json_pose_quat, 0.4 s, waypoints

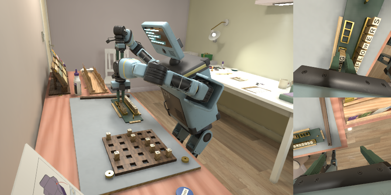R 365 -350 1257, 0 0 -100, 0 -100 0, 110. L 451 -21 1065, 0 0 -100, -100 0 0, 16. Base. Camera 761 1087 1509, -38 -86 -35, -92 39 4
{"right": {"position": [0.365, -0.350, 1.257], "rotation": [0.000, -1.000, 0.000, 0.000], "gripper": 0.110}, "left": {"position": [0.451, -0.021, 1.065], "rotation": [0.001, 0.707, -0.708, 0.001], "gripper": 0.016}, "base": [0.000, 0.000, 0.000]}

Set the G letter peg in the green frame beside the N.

{"left": {"position": [0.451, -0.022, 1.049], "rotation": [0.001, 0.706, -0.708, 0.001], "gripper": 0.000}}
